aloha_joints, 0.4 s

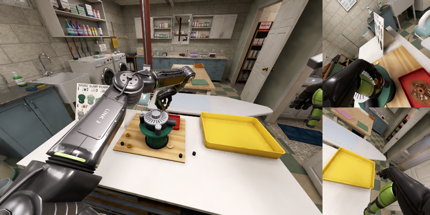R joints 119 44 -93 84 -96 81 -137, 578 -240 1209, -1 0 -100, 100 -4 -1, 96, tips 15 -12 123, 21 106 124, 4 106 125, -13 107 122, -28 104 102. L joints 109 16 -118 48 94 -115 137, 580 277 1080, 0 1 -100, 42 -91 -1, 17, tips 15 -31 124, 23 -64 125, 5 -62 125, -10 -41 58, -21 -40 53. Torso joints 434. Base. Camera 104 40 1423, 74 39 -55, 47 -88 0
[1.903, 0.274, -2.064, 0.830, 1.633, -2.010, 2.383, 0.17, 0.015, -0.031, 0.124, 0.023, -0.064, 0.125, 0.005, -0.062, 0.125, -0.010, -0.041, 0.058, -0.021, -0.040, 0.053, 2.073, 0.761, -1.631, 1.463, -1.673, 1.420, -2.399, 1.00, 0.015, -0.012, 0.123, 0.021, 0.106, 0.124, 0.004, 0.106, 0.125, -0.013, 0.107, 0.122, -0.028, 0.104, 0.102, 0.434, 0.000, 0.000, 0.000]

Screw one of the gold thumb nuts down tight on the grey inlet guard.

[2.014, 0.466, -2.075, 1.280, 1.476, -1.757, 2.078, 0.02, 0.017, -0.052, 0.117, 0.022, -0.054, 0.122, 0.006, -0.054, 0.122, -0.010, -0.043, 0.056, -0.022, -0.042, 0.051, 2.072, 0.761, -1.632, 1.464, -1.674, 1.418, -2.397, 1.00, 0.015, -0.012, 0.123, 0.021, 0.106, 0.124, 0.004, 0.106, 0.125, -0.013, 0.107, 0.122, -0.028, 0.104, 0.102, 0.434, 0.000, 0.000, 0.000]
